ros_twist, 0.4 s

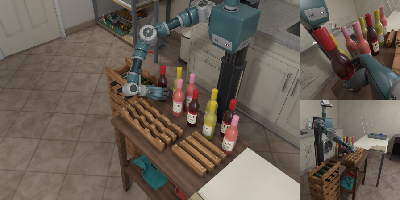R 403 -130 114, -80 -31 -51, -37 93 1, 52, tips 18 12 127, 25 79 126, 3 79 126, -16 72 121, -30 93 108. Base. Camera 1256 784 1146, -48 -57 -67, -76 65 -1

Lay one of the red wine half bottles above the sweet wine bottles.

twist: {linear: {x: 0.028, y: -0.049, z: 0.118}, angular: {x: 0.04, y: -0.27, z: -0.53}}
gripper: {position: 0.037}
thumb: {thumb_x: 0.000, thumb_y: 0.000, thumb_z: 0.000}
index: {index_x: 0.000, index_y: 0.000, index_z: 0.000}
middle: {middle_x: 0.000, middle_y: 0.000, middle_z: 0.000}
ring: {ring_x: 0.000, ring_y: 0.000, ring_z: 0.000}
little: {little_x: 0.000, little_y: 0.000, little_z: 0.000}
cmd_vel: {linear: {x: 0.000, y: 0.000}, angular: {z: 0.000}}
